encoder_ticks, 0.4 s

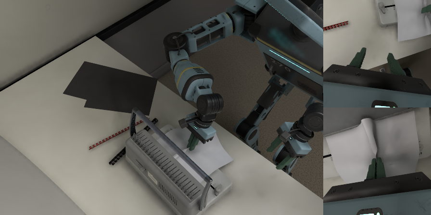R joints 114 24 -85 95 -117 89 76, 590 -94 797, 32 -5 -95, -11 -99 2, 2. L joints 121 55 -78 130 -103 81 47, 478 176 892, 37 -21 -90, -49 -87 0, 60. Torso joints 301. Camera 1242 394 1988, -46 -45 -77, -70 71 0
3350,2326,1084,3132,720,3056,2917,2,3429,2671,1159,3532,876,2967,2578,60,301

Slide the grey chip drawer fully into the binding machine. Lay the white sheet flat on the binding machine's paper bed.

3339,2322,1078,3115,709,3041,2910,5,3428,2670,1159,3529,876,2967,2576,60,301
